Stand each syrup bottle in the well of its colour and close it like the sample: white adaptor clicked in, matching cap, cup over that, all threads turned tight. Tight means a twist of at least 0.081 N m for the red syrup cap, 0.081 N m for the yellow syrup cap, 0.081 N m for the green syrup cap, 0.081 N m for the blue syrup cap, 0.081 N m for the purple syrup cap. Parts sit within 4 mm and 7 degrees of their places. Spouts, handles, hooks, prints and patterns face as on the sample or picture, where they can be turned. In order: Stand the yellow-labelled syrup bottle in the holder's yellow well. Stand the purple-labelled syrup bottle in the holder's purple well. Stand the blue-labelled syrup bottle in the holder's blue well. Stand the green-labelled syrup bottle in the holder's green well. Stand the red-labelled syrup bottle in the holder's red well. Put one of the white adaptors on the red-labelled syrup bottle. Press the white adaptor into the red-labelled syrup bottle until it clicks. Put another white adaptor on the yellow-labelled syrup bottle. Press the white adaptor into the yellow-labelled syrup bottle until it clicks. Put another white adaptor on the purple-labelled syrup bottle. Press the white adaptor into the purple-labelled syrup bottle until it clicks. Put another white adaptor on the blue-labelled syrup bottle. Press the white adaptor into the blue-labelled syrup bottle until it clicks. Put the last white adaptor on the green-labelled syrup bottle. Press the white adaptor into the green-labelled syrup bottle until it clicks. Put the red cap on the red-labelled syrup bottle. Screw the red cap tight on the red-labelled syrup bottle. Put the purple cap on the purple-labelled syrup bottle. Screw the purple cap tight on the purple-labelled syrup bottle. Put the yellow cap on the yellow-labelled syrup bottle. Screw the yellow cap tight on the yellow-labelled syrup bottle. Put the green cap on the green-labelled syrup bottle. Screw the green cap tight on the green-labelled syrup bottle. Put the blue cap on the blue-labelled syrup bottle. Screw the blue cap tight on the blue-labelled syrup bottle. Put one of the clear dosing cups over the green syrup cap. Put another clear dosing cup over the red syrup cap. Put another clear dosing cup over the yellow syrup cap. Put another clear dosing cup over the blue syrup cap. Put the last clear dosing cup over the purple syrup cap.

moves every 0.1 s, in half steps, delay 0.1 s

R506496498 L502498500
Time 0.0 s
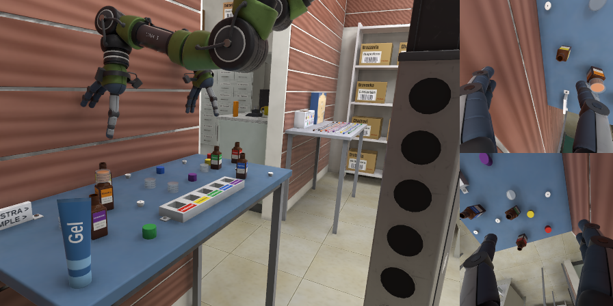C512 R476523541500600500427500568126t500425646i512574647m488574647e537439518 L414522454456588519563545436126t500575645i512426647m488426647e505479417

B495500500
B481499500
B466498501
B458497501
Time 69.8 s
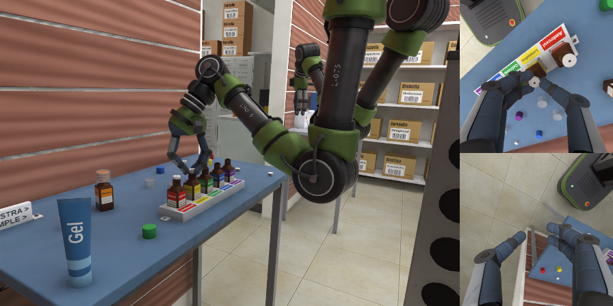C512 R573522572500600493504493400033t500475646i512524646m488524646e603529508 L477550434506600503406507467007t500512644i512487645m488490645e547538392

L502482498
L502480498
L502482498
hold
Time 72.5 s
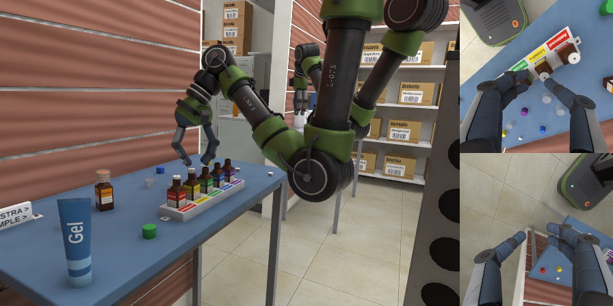C512 R573522572500600493504493400033t500475646i512524646m488524646e603529508 L482544436507600503406507467025t500521646i512480647m488480646e546538393

L504520500
L500528500
L502534498500500498500
L502540498t500502501
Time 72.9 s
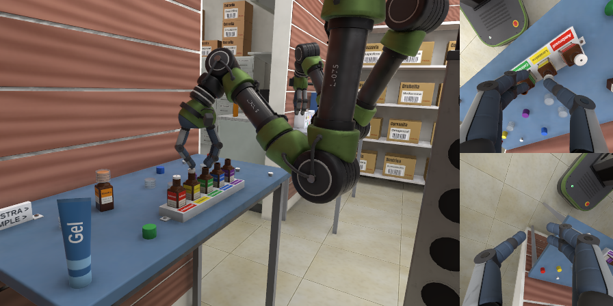C512 R573522572500600493504493400033t500475646i512524646m488524646e603529508 L483546436506600503406507466022t500519645i512480647m488480646e548538392

Lt500505502
hold
L506528498t500508504
Lt500509505
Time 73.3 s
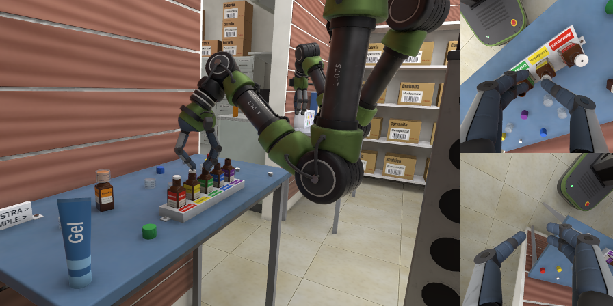C512 R573522572500600493504493400033t500475646i512524646m488524646e603529508 L482548436505600503406505466019t500516642i512480647m488480646e549538391

Lt500510506
L504524498t500511506
L502508498t500511506
L500490500t500512506
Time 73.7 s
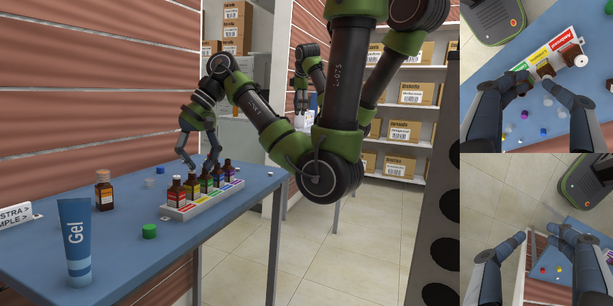C512 R574522572500600493504493400033t500475646i512524646m488524646e603529508 L483548436505600502406505466021t500518644i512480647m488480646e549538391

L500476504500504496500t500513505m500499500
L505466508500510498500
L522466526500516500500t500503500
L543472547500522500500t500495497
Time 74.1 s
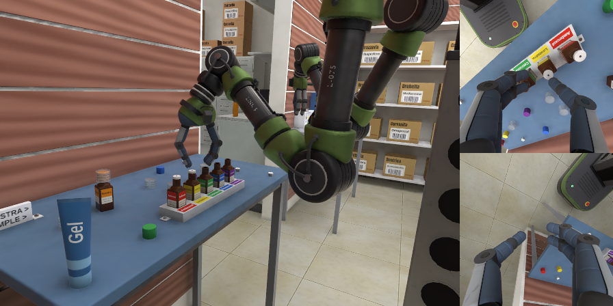C512 R573522572500600493504493400033t500475646i512524646m488524646e603529508 L483544437506600502405507469033t500530649i512480647m488480646e547539393

L563486573500524500500t500493497
L573498592500524500500t500494497
L580510602500524500500
L582516605500524500500
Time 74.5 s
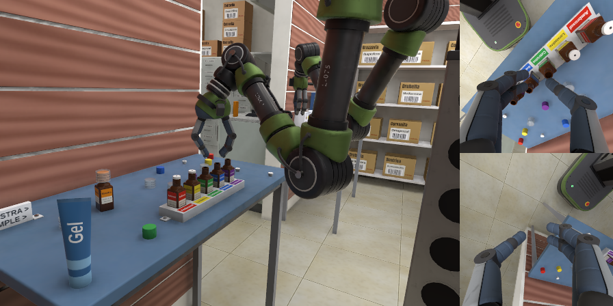C512 R573522572500600493504493400033t500475646i512524646m488524646e603529508 L492541448506600501402506481027t500524646i512480647m488479646e545538396

L582518605502524500500t500499500
L582518605502522500500
L582518605502520500500
L584518605502516500500
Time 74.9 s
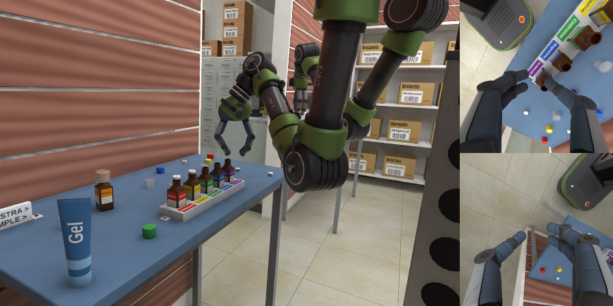C512 R573522572500600493504493400033t500475646i512524646m488524646e603529508 L507545468505600499400505497025t500522645i512480647m488479646e545538402

L584518605502512498500
L582518603502510498500
L582520603502508500500
L581524600502508500500
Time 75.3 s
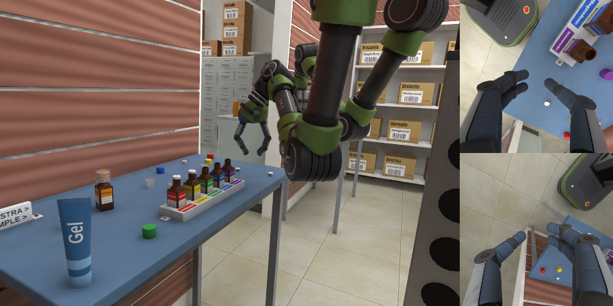C512 R573522572500600493504493400033t500475646i512524646m488524646e603529508 L522548487505600499400505504025t500522645i512480647m488479646e546536412

L577536596502508500500
L568550585502508500500
L551564562502506500500
L533568541502506500500
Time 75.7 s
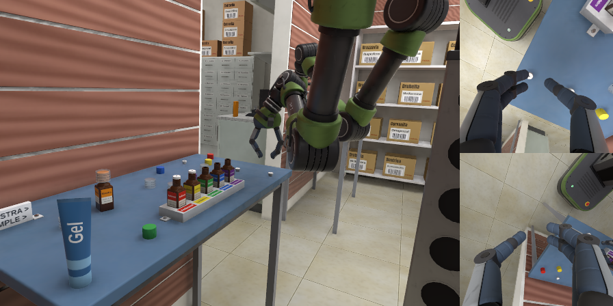C512 R573522572500600493504493400033t500475646i512524646m488524646e603529508 L535555503504600499401504509025t500522645i512480647m488479646e549533422

L517560519
L508544507502504500500
L502526500
hold
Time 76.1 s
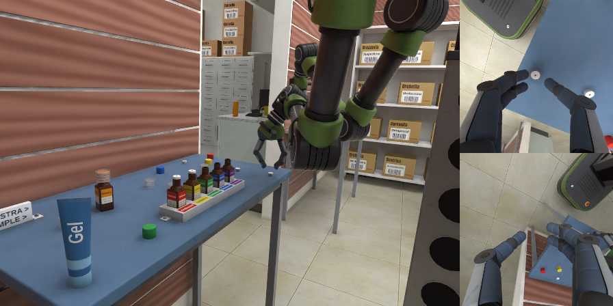C512 R573522572500600493504493400033t500475646i512524646m488524646e603529508 L538565507504600499401504512025t500522645i512480647m488479646e550533423

hold
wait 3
L500498496
L498498496
hold
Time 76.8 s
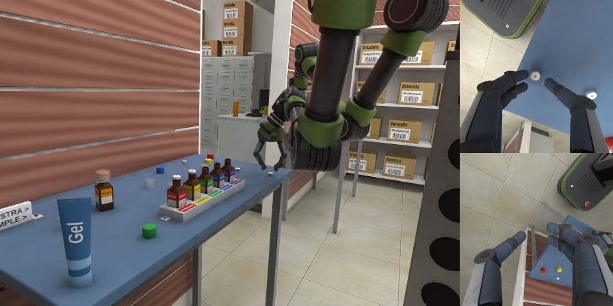C512 R573522572500600493504493400033t500475646i512524646m488524646e603529508 L538565507504600500401504512025t500522645i512480647m488479646e550533422

hold
hold
L500508498
L500518496
L500524496
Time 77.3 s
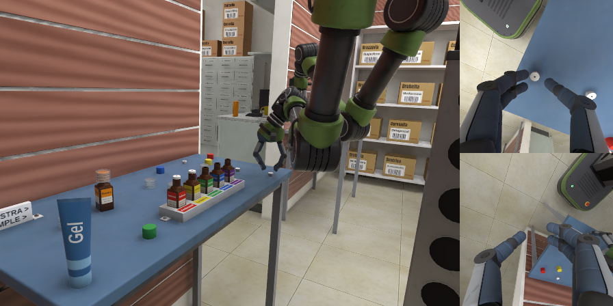C512 R573522572500600493504493400033t500475646i512524646m488524646e603529508 L538566507504600500401504512025t500522645i512480647m488479646e550533422

L500522496t500496500i500505500m500504500
L500516498t500490500m500511500
L500510498t500490500i500505500m500510500
Lt500495500i500506500m500505500
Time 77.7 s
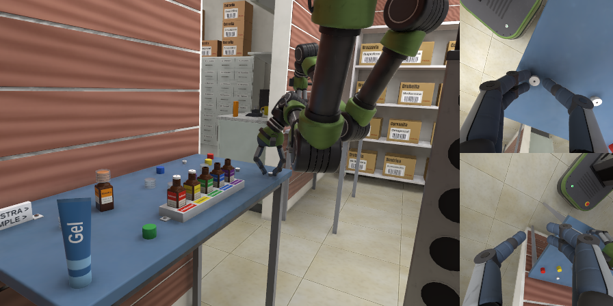C512 R573522572500600493504493400033t500475646i512524646m488524646e603529508 L538570507504600499401504512019t500518645i512483647m488482647e550533421

Li500505500
Lt500498499i500501499m500502499
Lt500494497i500502498m500505498
Lt500492497i500503498m500506498
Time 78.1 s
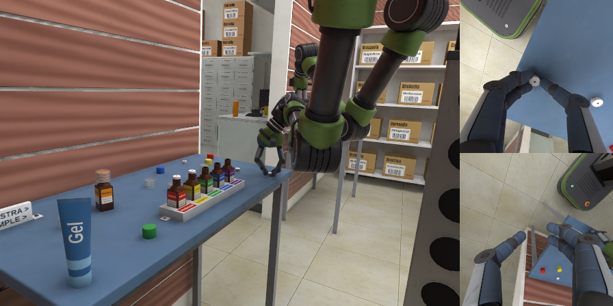C512 R573522572500600493504493400033t500475646i512524646m488524646e603529508 L538570507504600500401504512010t500514646i512486647m488487647e550533421

hold
Li500504499m500506498
L500496496
L496486494
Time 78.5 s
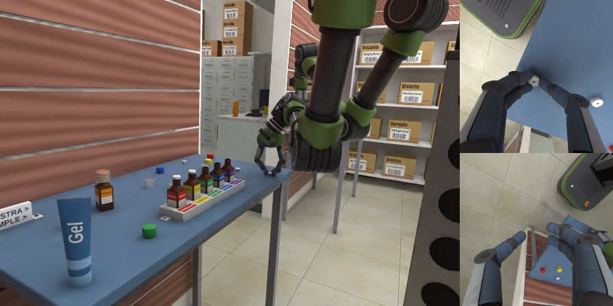C512 R573522572500600493504493400033t500475646i512524646m488524646e603529508 L538570507504600500401504512008t500512645i512486646m488487646e550534421

L491472489500500498500i500505498
L474458476
L457448459
L438444441
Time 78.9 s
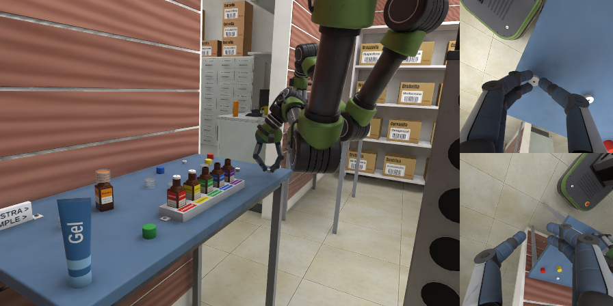C512 R573522572500600493504493400033t500475646i512524646m488524646e603529508 L535565505505600500401505512008t500512645i512486646m488487646e549534421

L427440432500500498500
L421440426m500507498
L420440424498500498500t500493497i500506498m500508497
L418442423t500492497m500509497
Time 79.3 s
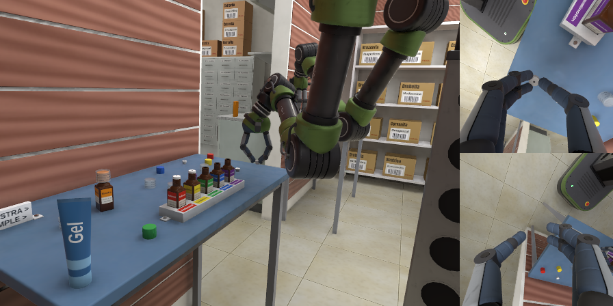C512 R573522572500600493504493400033t500475646i512524646m488524646e603529508 L523555494506600500401506512008t500512645i512486646m488488647e547535415

L418444423m500508497
L421450426
L429460430500500500500i500506498
L438474441
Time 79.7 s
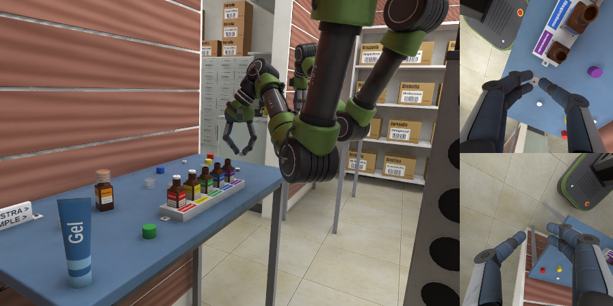C512 R573522572500600493504493400033t500475646i512524646m488524646e603529508 L509546481507600499401507512007t500512645i512486646m488488646e544536410

L450490452498500498500t500493497i500505498m500507497
L466506467t500495498i500504499m500506498
L481516481
L493514491
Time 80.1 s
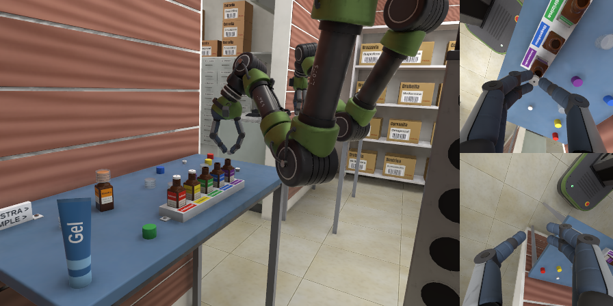C512 R573522572500600493504493400033t500475646i512524646m488524646e603529508 L500545473508600499401508512008t500512645i512486646m488488646e542537407

hold
hold
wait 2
L500506498
L500512500
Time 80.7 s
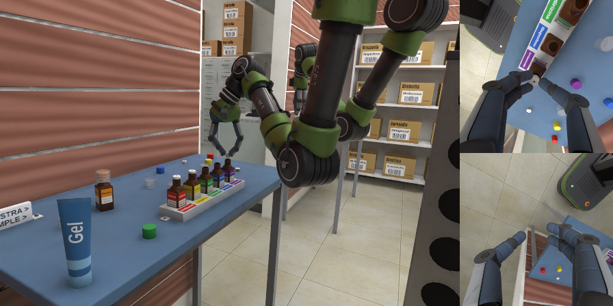C512 R573522572500600493504493400033t500475646i512524646m488524646e603529508 L500546473508600498401508512008t500512645i512486646m488488647e542537406

L500518500
L500520500
L500524498
L500528498502500500500t500494498i500505498m500507497
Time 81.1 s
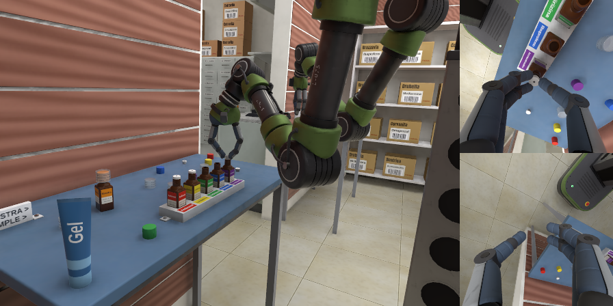C512 R573522572500600493504493400033t500475646i512524646m488524646e603529508 L500549473508600499401508512008t500512645i512486646m488488647e543537405

L500526496t500493498m500508497
L500520496500500500500t500492497i500506498m500508497
L500502496m500507498
L500484496
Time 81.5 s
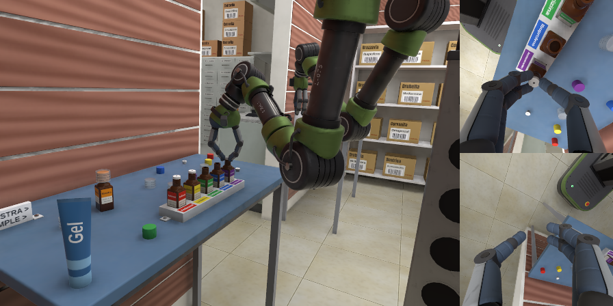C512 R573522572500600493504493400033t500475646i512524646m488524646e603529508 L500551473508600500401508512007t500512644i512487645m488488646e543537404

L500478498
L502476498
Lt500494498i500504499m500506498
L502490496
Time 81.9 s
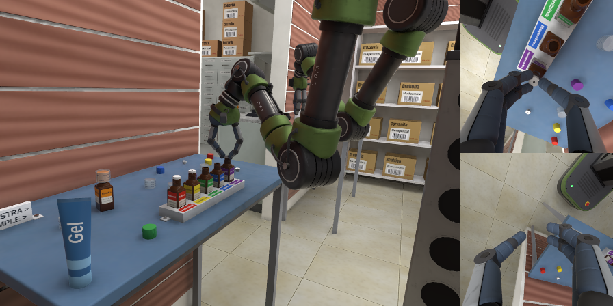C512 R573522572500600493504493400033t500475646i512524646m488524646e603529508 L499548473508600499401508512008t500512645i512486646m488488646e543537405

hold
hold
hold
L500508498t500492497i500506498m500507497
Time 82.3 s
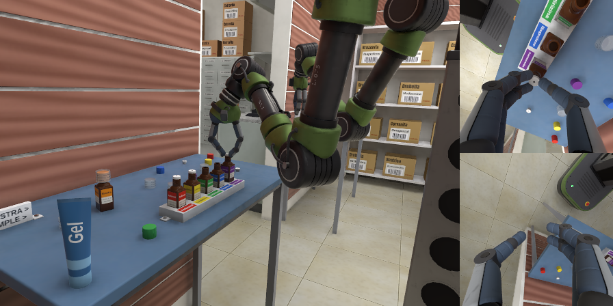C512 R573522572500600493504493400033t500475646i512524646m488524646e603529508 L500547473508600499401508512008t500512645i512486646m488488646e542537406

L502518498t500494498i500505498m500506498
L502518498t500498499i500502499m500502499
Lt500501500i500499500m500499500
L500502498t500502500i500497500m500498500
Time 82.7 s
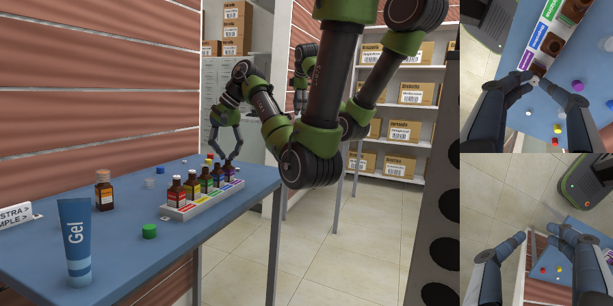C512 R573522572500600493504493400033t500475646i512524646m488524646e603529508 L500550473508600499401508512009t500512645i512486646m488487646e543537404

Lt500503500i500496500m500497500
Lt500504500i500495500m500495500
Lt500507500i500494500m500493500
Li500497500m500495500
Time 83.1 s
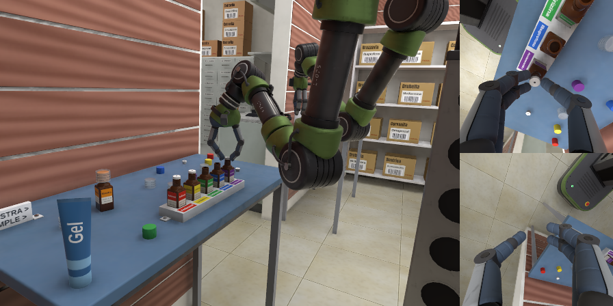C512 R573522572500600493504493400033t500475646i512524646m488524646e603529508 L500550473508600499401508512016t500516645i512482646m488484647e543537404

hold
hold
L500496498
L500484498
L502470498
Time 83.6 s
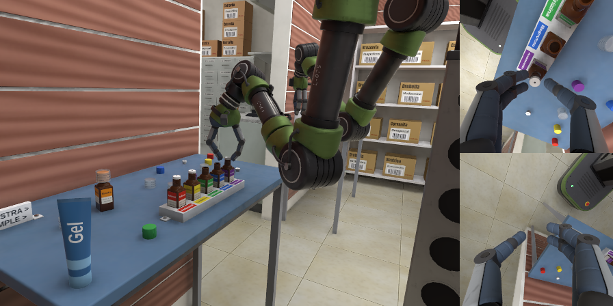C512 R573522572500600493504493400033t500475646i512524646m488524646e603529508 L500550473508600499401508512024t500521645i512479646m488480647e543537404

L512468497
L524474496
L533486492
L533496492
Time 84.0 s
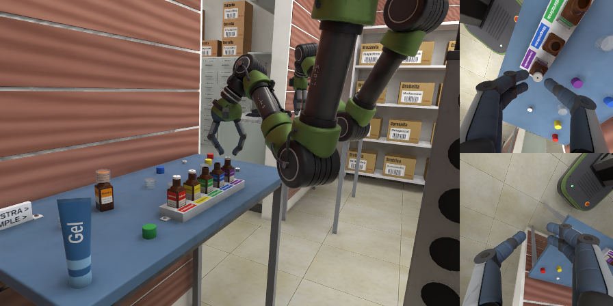C512 R573522572500600493504493400033t500475646i512524646m488524646e603529508 L501545473507600499401508512024t500521645i512479646m488480647e543537406

L523506494
L510512497
L504520498
L502526498
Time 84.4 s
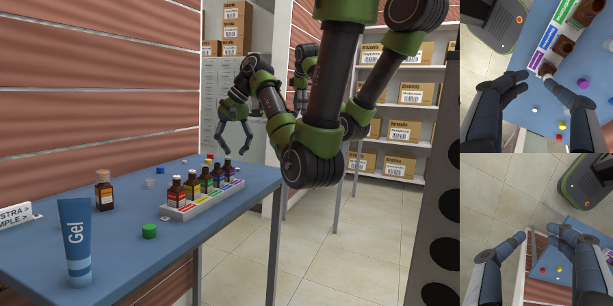C512 R573522572500600493504493400033t500475646i512524646m488524646e603529508 L505545472507600499401508512024t500521645i512479646m488480647e544537404

L500530498500500498500
L502532498t500501501
L502530498t500503502
L504530498
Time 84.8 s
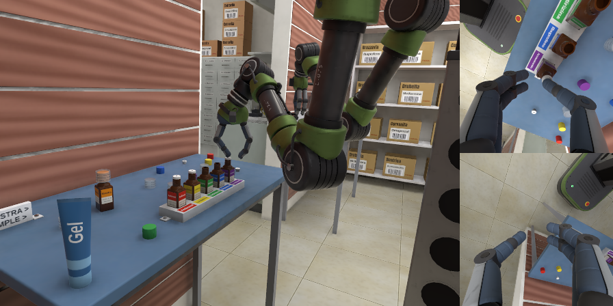C512 R573522572500600493504493400033t500475646i512524646m488524646e603529508 L505548472507600500401507512021t500518643i512479646m488480647e544537403

Lt500506504
Lt500507505
Lt500509505
Lt500510506
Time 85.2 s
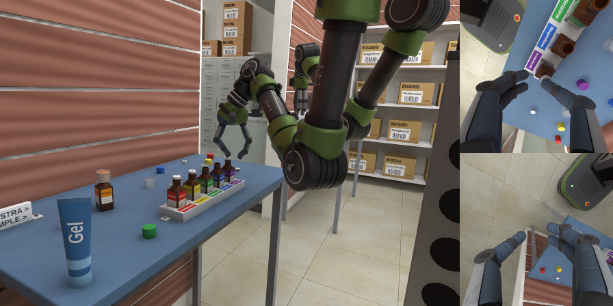C512 R573522572500600493504493400033t500475646i512524646m488524646e603529508 L505548472506600500401506511019t500516642i512479646m488480647e544538403

L506526496t500511506
L504510498t500512506
L500492500498500496500t500514506
L498482506t500514505
L499480514t500513504
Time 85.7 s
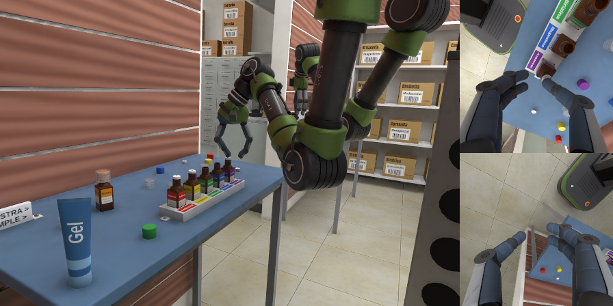C512 R573522572500600493504493400033t500475646i512524646m488524646e603529508 L505547473506600499401506512023t500519646i512479646m488480647e544538403

L503490534500500500500t500505501
L508502557t500495498
L512520583t500492496
L512534603t500493497
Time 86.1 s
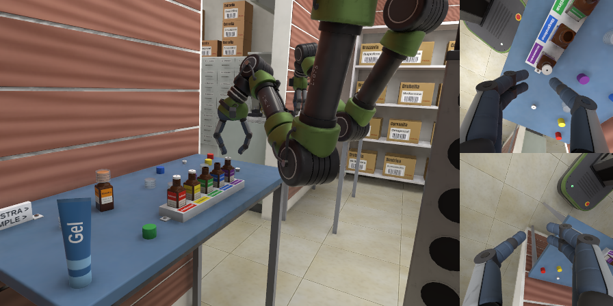C512 R573522572500600493504493400033t500475646i512524646m488524646e603529508 L505545478506600499401506511033t500529649i512479646m488480647e543537409

L513544613502500502500
L513548617
L513550615t500499500
L512550611
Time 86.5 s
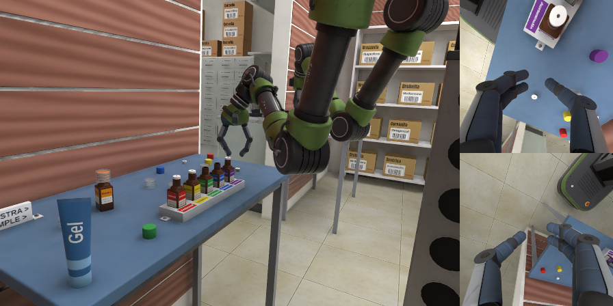C512 R573522572500600493504493400033t500475646i512524646m488524646e603529508 L507551494506600499401506511026t500523646i512479646m488480647e541533420

L511548597502500502500
L508546579
L506540551
L504532528
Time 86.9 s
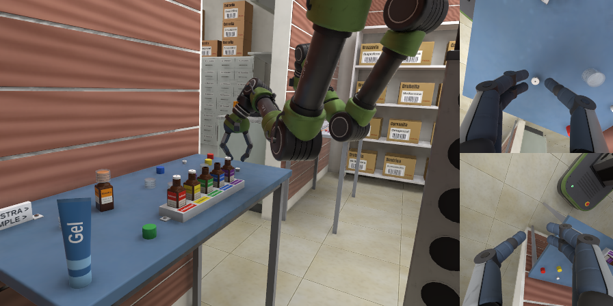C512 R573522572500600493504493400033t500475646i512524646m488524646e603529508 L509561515505600498401505511025t500522646i512479646m488480647e541529432

L501520512
hold
hold
hold
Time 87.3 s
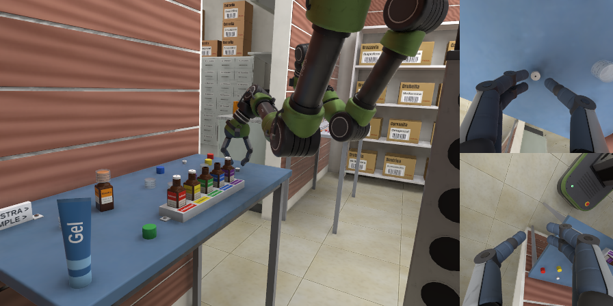C512 R573522572500600493504493400033t500475646i512524646m488524646e603529508 L509565519504600499401505511025t500522646i512479646m488480647e541528434

L500508496
L500518496
L500524496
L500522498t500495500i500503500m500504500
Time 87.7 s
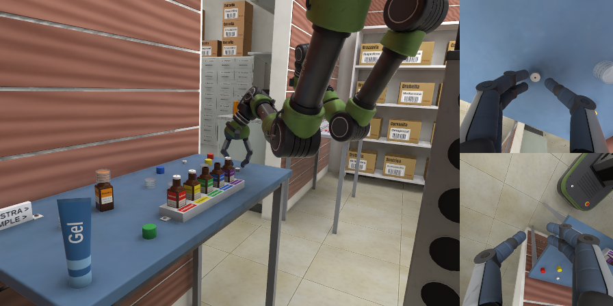C512 R573522572500600493504493400033t500475646i512524646m488524646e603529508 L509567519504600499401505511025t500522646i512479646m488480647e541528434

L500516498t500489500i500511500m500510500
L500510498t500496499i500502500m500503500
Lt500497500i500501500m500502500
Lt500499500i500502500m500502500
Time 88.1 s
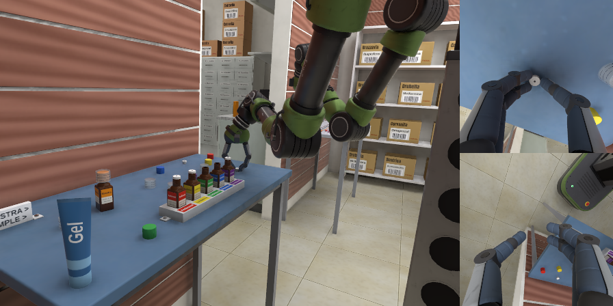C512 R573522572500600493504493400033t500475646i512524646m488524646e603529508 L509570519504600499401505511013t500515645i512485646m488486647e541528433

Lt500495499i500504499m500504499
Lt500491497i500507498m500507498
Lt500499500i500504500m500501500
Lt500497499i500502500m500503499
